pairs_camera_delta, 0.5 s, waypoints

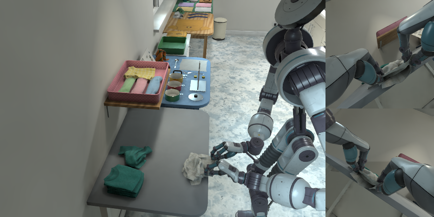R 299 284 1601, -79 55 26, -60 -62 -50, 0, tips 21 47 154, 29 64 155, 5 62 155. L 249 341 1505, -71 35 61, 57 79 22, 0, tips 19 -51 154, 31 -62 155, 4 -61 155. Base. Camera 1892, -1 -83 -56

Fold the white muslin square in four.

R: position x=-8 y=-8 z=-4 rotation rx=+0.4 ry=+1.2 rz=-1.6 thumb thumb_x=+5 thumb_y=+34 thumb_z=-15 index index_x=+0 index_y=-24 index_z=-11 middle middle_x=+1 middle_y=-11 middle_z=-6 | L: position x=-7 y=-19 z=-9 rotation rx=-3.0 ry=+3.2 rz=-5.7 thumb thumb_x=+6 thumb_y=-34 thumb_z=-15 index index_x=-3 index_y=+21 index_z=-10 middle middle_x=+3 middle_y=+11 middle_z=-6 | base forward=+0 left=+0 turn_left=+0.0
